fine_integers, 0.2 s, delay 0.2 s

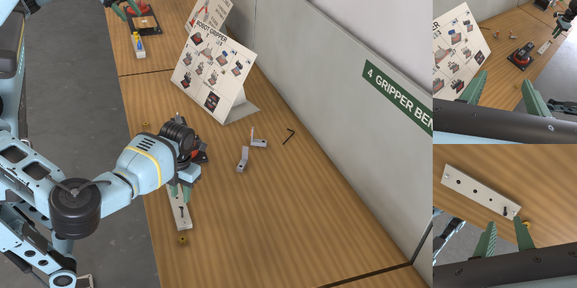R 482 -313 111, 0 1 -100, 68 -73 -1, 30. L 466 393 370, 44 -69 -57, -84 -54 0, 60. Base. Camera 345 -1103 938, 23 75 -63, 96 -29 1
48186,-31271,11092,-29197,-11420,24,3039,46628,39317,36987,21464,-11790,11206,5956,0,0,0

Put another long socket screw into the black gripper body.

48267,-31317,8292,-29211,-11396,26,3039,46639,39312,36974,21453,-11782,11192,5956,-2,0,0
